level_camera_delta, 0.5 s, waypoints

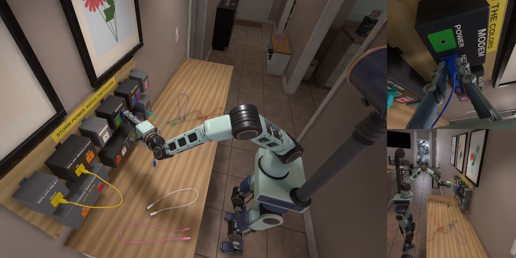R -271 632 682, -69 2 72, -2 -100 1, 17. Base. Camera 992, 5 71 70, 100 -7 0

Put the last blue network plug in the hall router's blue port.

R517500485502499501513 B499500500
